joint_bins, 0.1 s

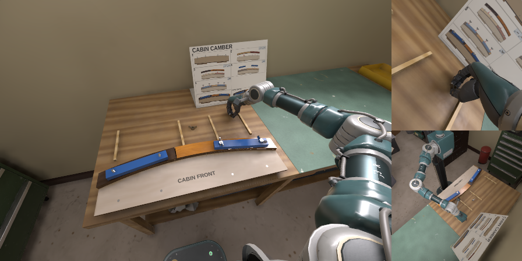R joints 69 59 -81 75 82 -42 0, 644 -335 15, -1 1 -100, 96 28 0, 8, tips 15 32 125, 24 54 125, 7 56 125, -10 40 64, -21 39 57. Torso joints 703. Base. Head -13 50. Camera 127 -22 560, 63 -14 -76, -23 -97 0

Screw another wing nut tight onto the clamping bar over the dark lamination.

131 130 129 131 128 123 130 0 128 128 128 128 128 128 128 128 128 128 128 128 128 128 127 128 128 128 128 128 128
